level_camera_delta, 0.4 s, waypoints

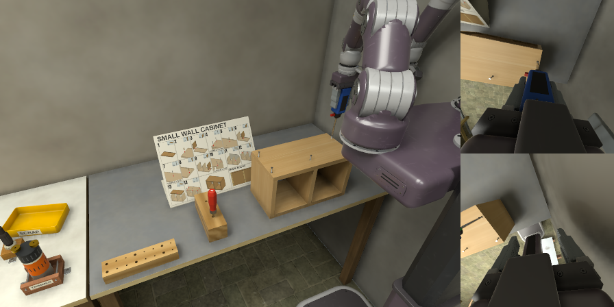R 630 481 1036, 0 100 -1, 99 0 17, 80. L 420 485 1030, 0 100 1, 93 0 37, 46. Base. Camera 1659, -1 57 82, 100 2 0

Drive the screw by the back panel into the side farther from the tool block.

R500500500500500500500 L499515499500501500491 B500500500
